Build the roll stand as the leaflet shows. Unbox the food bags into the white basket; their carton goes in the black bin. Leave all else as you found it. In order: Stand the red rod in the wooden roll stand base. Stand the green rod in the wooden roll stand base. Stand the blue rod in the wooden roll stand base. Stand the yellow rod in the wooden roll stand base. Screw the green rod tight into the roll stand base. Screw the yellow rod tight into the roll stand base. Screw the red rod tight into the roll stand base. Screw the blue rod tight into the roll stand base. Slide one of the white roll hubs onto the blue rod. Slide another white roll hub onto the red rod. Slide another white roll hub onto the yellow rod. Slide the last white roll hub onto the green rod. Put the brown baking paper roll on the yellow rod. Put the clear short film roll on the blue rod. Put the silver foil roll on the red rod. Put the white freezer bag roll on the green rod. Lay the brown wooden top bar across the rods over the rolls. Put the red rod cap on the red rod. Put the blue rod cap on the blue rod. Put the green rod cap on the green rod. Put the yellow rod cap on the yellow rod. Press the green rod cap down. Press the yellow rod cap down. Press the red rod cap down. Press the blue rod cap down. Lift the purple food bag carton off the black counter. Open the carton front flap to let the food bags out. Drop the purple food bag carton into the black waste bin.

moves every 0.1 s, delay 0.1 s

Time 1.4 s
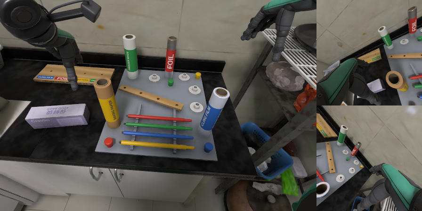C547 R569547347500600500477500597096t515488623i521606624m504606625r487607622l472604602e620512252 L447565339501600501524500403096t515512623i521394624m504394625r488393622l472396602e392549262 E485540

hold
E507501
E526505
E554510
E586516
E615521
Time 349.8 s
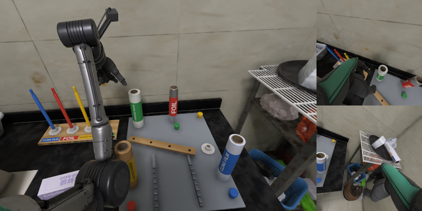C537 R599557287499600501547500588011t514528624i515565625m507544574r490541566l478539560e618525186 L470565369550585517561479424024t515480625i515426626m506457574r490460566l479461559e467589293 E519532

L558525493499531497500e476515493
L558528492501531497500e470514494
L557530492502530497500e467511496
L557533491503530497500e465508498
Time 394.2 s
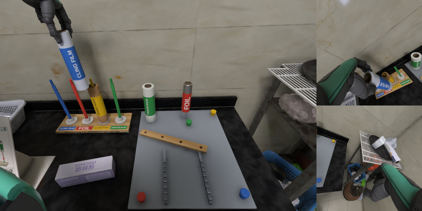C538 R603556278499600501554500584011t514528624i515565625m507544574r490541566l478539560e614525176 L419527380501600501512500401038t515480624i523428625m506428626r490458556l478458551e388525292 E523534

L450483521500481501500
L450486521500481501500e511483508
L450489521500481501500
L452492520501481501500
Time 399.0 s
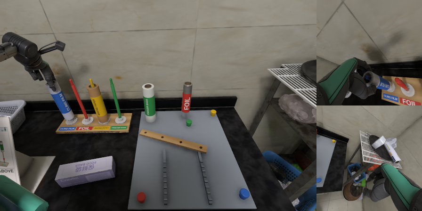C538 R604556278499600501554500584011t514528624i515565625m507544574r490541566l478539560e614525176 L386583395500600501553501415038t515480624i523428625m505428625r490457556l478458551e385536289 E523534

L500504500
L500503500
L500503500
hold
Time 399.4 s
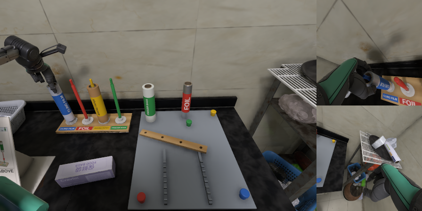C538 R604556278499600501554500584011t514528624i515565625m507544574r490541566l478539560e614525176 L386585395500600501553501415038t515480624i523428625m505428625r490457556l478458551e385536289 E523534

hold
hold
L500503499
L500506499
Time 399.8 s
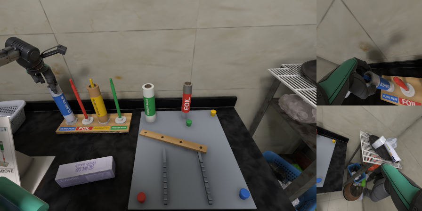C538 R604557278499600501554500584011t514528624i515565625m507544574r490541566l478539560e614525176 L386587395500600501552501415038t515480624i523428625m505428626r490457556l478458551e385537289 E523534

L500505499
Lt499490499
hold
hold
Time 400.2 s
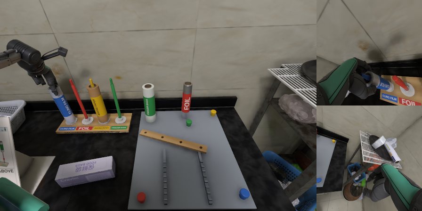C538 R604556278499600501554500584011t514528624i515565625m507544574r490541566l478539560e614525176 L386587395500600501553501415038t514481624i523428625m505428625r490457556l478458551e385537289 E523534

L500498500t500490499i500504500m501505498
Lt500496499i500502500m500502499
L500498500t501500500i500499500m499500500
L500498500t500501500m499499500
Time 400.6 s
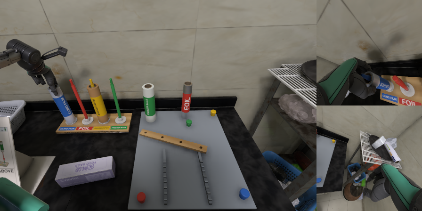C538 R604556278499600501554500584011t514528624i515565625m507544574r490541566l478539560e614525176 L386587395500600501553501415040t514482624i524428625m505428625r490457556l478458551e385537289 E523534

Lt500502500i500498500m500498500
Lt500502500i500498500m500497500
Lt500504500i500495500m500495500
Lt500508500i500490500m500490500r500500503l500501501
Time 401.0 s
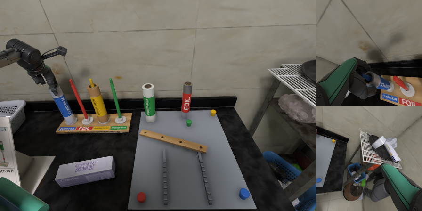C538 R603557278499600501554500584011t514528624i515565625m507544574r490541566l478539560e614525176 L386587395500600501553501415046t514485624i524425625m505424626r490457556l478458551e385537289 E523534

Lt501506500m501491500r500502506l500502505
Lr500501504l500501504
Lr500502505l501501506
L500494500t500499500i500501500m500502500
